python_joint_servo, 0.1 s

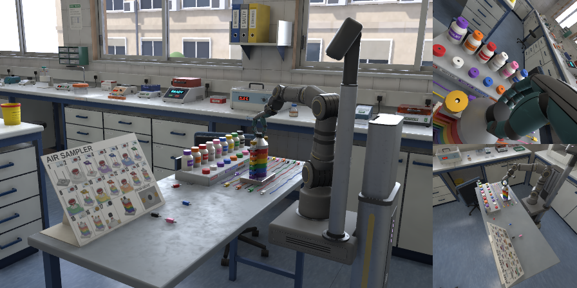R joints 47 -16 10 110 18 52 -26, 391 -176 219, 0 0 -100, 95 -30 0, 29, tips 13 18 105, 18 60 105, 3 60 105. Torso joints 436. Base. Camera -365 1462 606, 50 -83 -24, -86 -52 1
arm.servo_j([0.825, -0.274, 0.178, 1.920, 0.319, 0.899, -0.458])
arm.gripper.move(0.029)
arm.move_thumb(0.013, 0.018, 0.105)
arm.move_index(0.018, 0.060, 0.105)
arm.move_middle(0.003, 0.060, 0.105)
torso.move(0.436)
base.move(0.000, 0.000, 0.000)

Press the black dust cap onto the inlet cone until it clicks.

arm.servo_j([0.826, -0.271, 0.178, 1.910, 0.317, 0.906, -0.455])
arm.gripper.move(0.031)
arm.move_thumb(0.013, 0.016, 0.105)
arm.move_index(0.018, 0.061, 0.105)
arm.move_middle(0.003, 0.061, 0.105)
